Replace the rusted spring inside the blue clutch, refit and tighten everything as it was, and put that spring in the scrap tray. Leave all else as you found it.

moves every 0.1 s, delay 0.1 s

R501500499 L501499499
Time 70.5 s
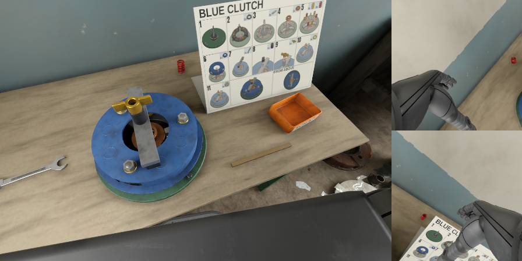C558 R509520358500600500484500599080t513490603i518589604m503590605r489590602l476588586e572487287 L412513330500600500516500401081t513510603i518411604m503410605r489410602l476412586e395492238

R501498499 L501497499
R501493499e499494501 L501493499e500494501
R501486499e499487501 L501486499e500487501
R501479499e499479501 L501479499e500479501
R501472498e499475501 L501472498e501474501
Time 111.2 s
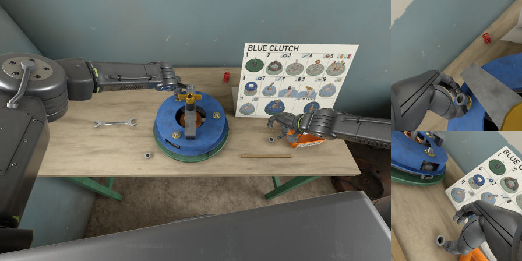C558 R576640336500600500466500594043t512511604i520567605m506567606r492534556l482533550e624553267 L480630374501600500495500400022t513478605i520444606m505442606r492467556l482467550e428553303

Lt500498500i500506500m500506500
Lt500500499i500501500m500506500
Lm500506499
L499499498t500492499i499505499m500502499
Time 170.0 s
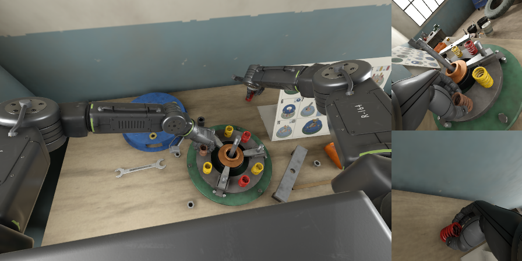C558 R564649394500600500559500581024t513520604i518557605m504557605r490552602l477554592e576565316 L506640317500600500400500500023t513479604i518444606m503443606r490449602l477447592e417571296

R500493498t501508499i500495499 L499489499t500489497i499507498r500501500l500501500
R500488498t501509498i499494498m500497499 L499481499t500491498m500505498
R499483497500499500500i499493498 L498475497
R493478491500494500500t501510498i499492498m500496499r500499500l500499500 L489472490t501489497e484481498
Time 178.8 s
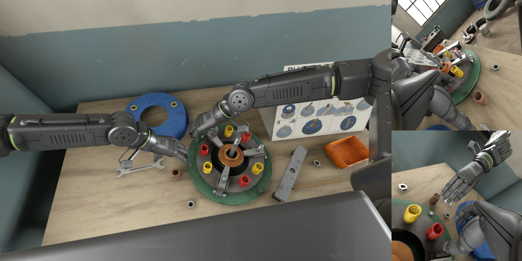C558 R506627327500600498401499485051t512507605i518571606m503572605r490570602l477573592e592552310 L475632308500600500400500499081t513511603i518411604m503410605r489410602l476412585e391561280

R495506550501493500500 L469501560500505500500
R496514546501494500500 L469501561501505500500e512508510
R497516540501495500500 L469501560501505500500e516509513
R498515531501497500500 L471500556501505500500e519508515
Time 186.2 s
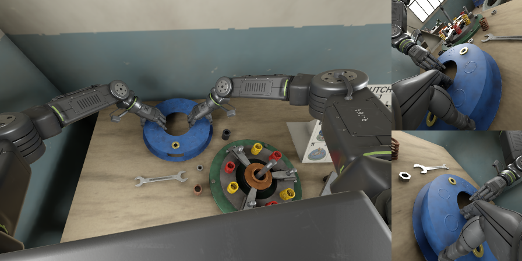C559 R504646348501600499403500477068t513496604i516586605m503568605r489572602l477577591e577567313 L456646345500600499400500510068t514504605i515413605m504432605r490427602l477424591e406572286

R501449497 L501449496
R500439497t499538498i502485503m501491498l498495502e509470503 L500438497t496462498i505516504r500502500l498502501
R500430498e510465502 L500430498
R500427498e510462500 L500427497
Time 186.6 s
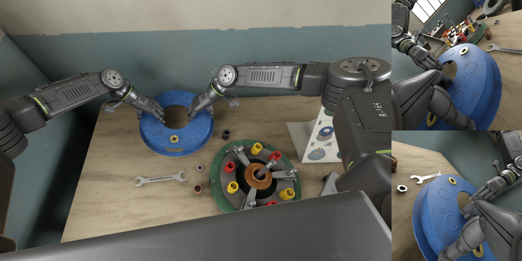C559 R504630348500600500403500477069t514496604i517587605m503568606r489572602l477576591e581558313 L456630345500600500400500510068t514504605i516414605m504432605r490427602l477423591e400564286

R500424498e509462499 L500425497t496462497r500503500l498504501
R501423498t497538498e506466499 L501424497e496478502
R501423498e504468498 L501424497e497470501
R501431497e502473498 L501433496e500470501
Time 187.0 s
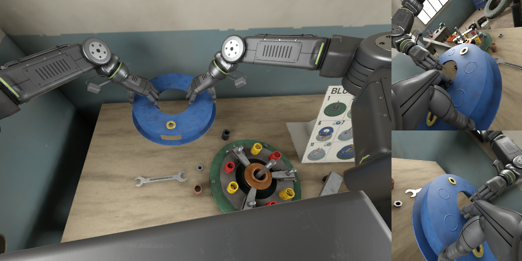C559 R504607348500600500403500477069t514495604i517587605m504568606r489572602l477577591e585547312 L456606345499600500400499510068t514504605i516414605m504432606r490427602l477424591e397555285

R500453497e500482499 L500454496t495462497i505514503r500502500l498503501e500475503
R500474497e497491501 L500475496e501490502
Re496498502 Le503498503
hold
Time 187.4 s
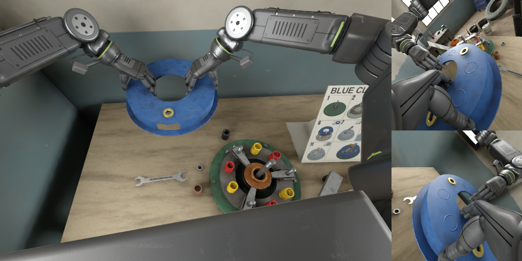C559 R504596348500600499403500477069t514496604i517587605m504568606r489572602l477577591e586542312 L456596345500600500400500509069t514504604i516413605m504432606r490427602l477423591e396549285

hold
Rt496538498
B496498494
B486495481
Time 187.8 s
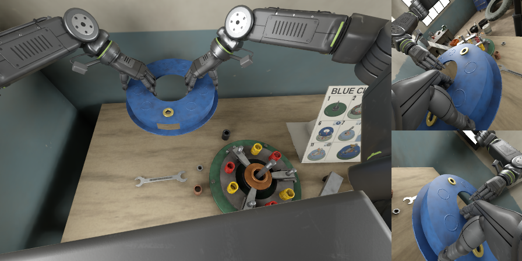C559 R504597348500600499403500477069t513495604i517587605m504568606r489572602l477577591e586542311 L456597345500600499400500509069t514504604i516413605m504432606r490427602l477423591e397549284

B474491465
B463487451
Rt502539497i500482503l500497501 Lt501461498i501518504l500501501 B454484439
B448483431
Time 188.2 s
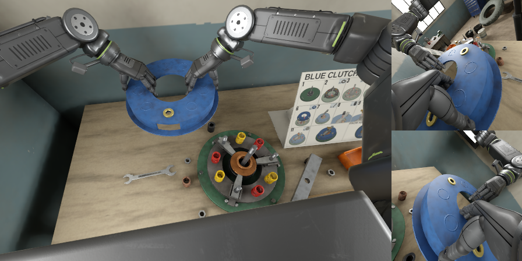C559 R505596347501600499403500477069t513496604i517587605m504568606r489572602l477577591e588542310 L456596344500600499400500509068t514504605i516413605m504432606r490427602l477423591e397548283

B445483427
Li502516503r500503500l499503501 B445483426
B447483429
Rt500540497i501483503l498498501 Lt498462497l498502501 B453485436
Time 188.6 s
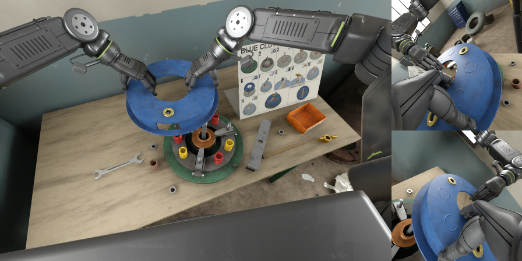C559 R504597348500600499403500477069t514495604i516586605m504568606r489572602l478577591e585542312 L455596345500600499401500510068t515504605i515414605m504432606r490427602l478424591e396549285

Lt499461497i502517503r500502500l499502501 B461487447
B471490460
B482493476
Rt499540497
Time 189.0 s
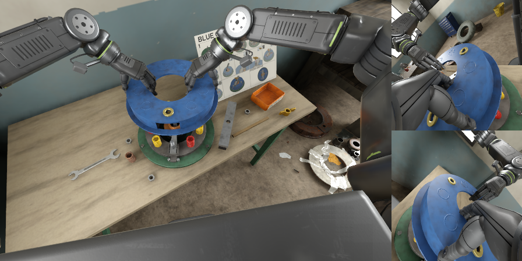C558 R503596349500600500403500477069t514495604i517586605m504568606r489572602l478577591e583543314 L455596346499600500401499510068t515504605i514414605m504432606r490427602l478424591e395549287

hold
hold
hold
hold
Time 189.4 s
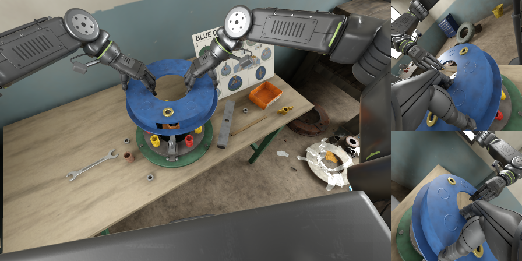C559 R504597348501600499403500477069t514495604i517586605m504568606r489572602l477577591e587542311 L456597345500600499401500510068t515504605i514414605m504432606r490427602l478424591e398549284

hold
hold
Rt498540497
hold
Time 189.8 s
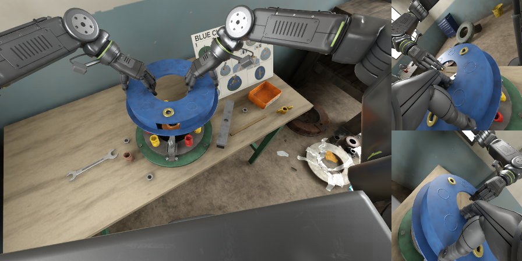C559 R504596348500600499403500477069t514495604i517586605m504568606r489572602l477577591e585542312 L455596345500600500401500510068t516504605i514414605m504432606r490427602l478424591e396549285

hold
hold
hold
R499500494 L499500494
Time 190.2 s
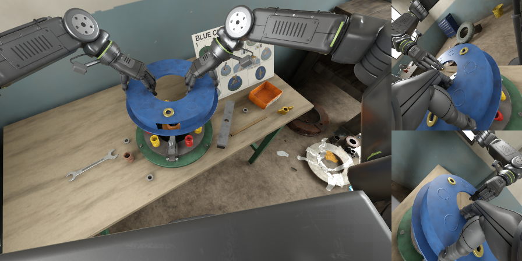C559 R504597348500600499403500477069t513495604i517586605m504568606r489572602l477577591e586542312 L456597345500600499401500510068t516504605i514414605m504432606r490427602l478424591e396549285

R496511493 L496510493
R493524491 L493524491
R492533490 L492533491
R493539490501500500500e491521505 L493539491e499521497
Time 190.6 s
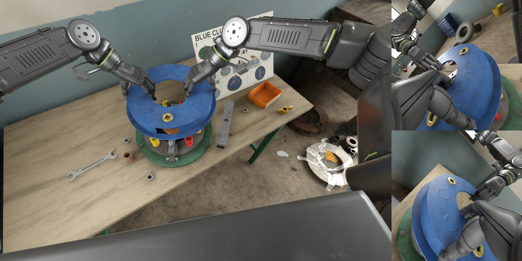C559 R502605347500600499403500477069t513495604i517586605m504568606r489572602l477577591e585546313 L454605344500600499401500510068t516504605i514414605m504432606r490427602l478424591e395553284

R495541491t501540498i500483503l499498501e490522504 L495540492e503522501
R498539493e490521504 L498538494e506520503
R500535495e490521503 L500534495e508520505
R501529496e491519502 L501529496e508516505
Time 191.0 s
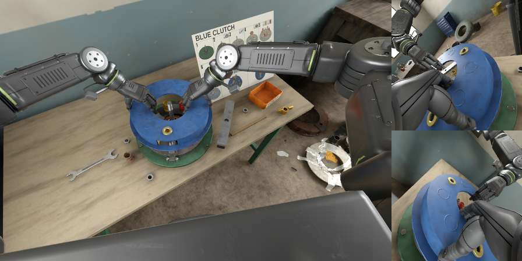C559 R501621345500600499403500477069t514495604i516586605m504568606r489572602l477577591e582554314 L452620342500600499401500510068t516504605i514414605m504432606r490427602l478424591e396560283

R501523497e492516502 L501523497e508515504
R501516497e492512502 L501516497e507512504
R500511497e493509502 L500510496e506509504
R500504496e495506501 L500503496e504504504
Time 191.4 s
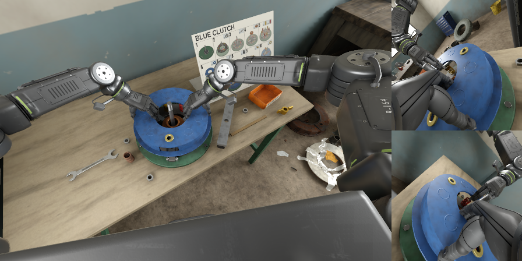C559 R501630345501600499403500477069t514495604i516586605m504568606r489572602l477577591e581559314 L452630342500600499401500510068t516504605i514414605m504432606r490427602l478424591e397565283

Re496503501 Le503502503
R501494497 L501494497
hold
hold
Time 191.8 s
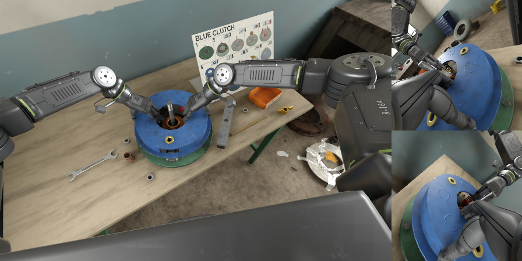C559 R501631345500600500403500477069t514495604i516586605m504568606r489572602l477577591e580560314 L452631342500600499401500510068t516504605i514414605m504432606r490427602l478424591e398566283

R501500498 L501500498
R500506499 L500506499502501500500e507506506
R500509499e492509502 L500508499e507508505
R500505499e493507502 L500505499e506505505
R501500498e495504501 L501500498e505503505
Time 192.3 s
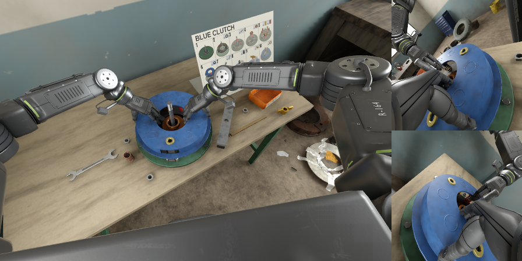C559 R501635345501600499403500477069t514495604i516586605m504568606r489572602l478577591e579562314 L452635343500600500401500511068t516504605i514415605m504432606r490427602l478424591e399568284

R501496497e497502501 Le505500504
Re498499501
L501492497501500500500
L500492497
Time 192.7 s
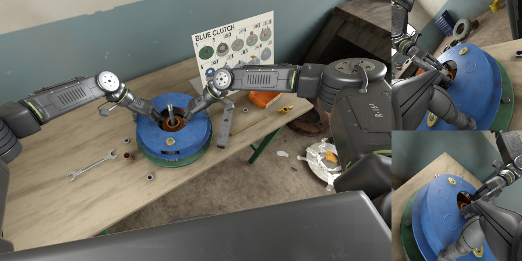C559 R501636345500600500403500477069t514495604i516586605m504568606r489572602l477577591e579562314 L452636343500600500401500511068t516504605i514415605m504432606r490427602l478424591e399568284

hold
R500495497 L500495497
R501499497 L501499497
R501502497 L501502497
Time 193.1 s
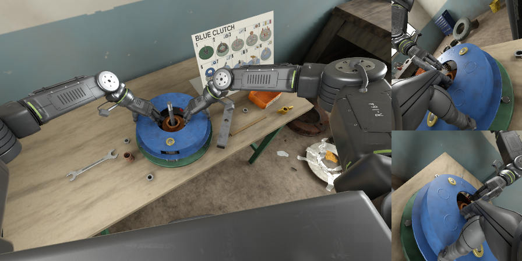C559 R501636345500600500403500477069t514495604i516586605m504568606r489572602l477577591e579562314 L452636343499600500401499511067t516504605i514415605m504432606r490427602l478424591e399568284

R501503497 L501502497
R500500497 L501500497
hold
R501495497
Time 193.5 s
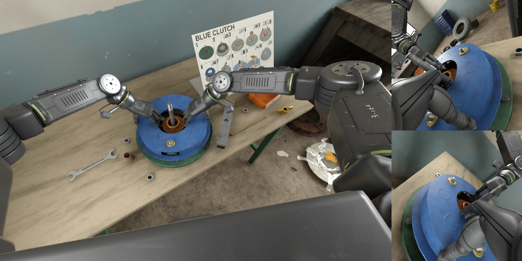C559 R501639345500600500403500477069t514495604i516586605m504568606r489572602l477577591e578564314 L452639343500600500401500511067t516504605i514415605m504432606r490427602l478424591e400570284

hold
hold
R501500498t500520501i501492502m500495499l500499500 L501500498t499480501i502508502m500504499l499501500
Rt500499500i500501500m500499500l499500500 L501499498t501500500i500499500m500501500r500501500l499500500
R501499498m500501500r500501500l500501500 L501499497500500500500t500501500m500499500r500499500l500499500
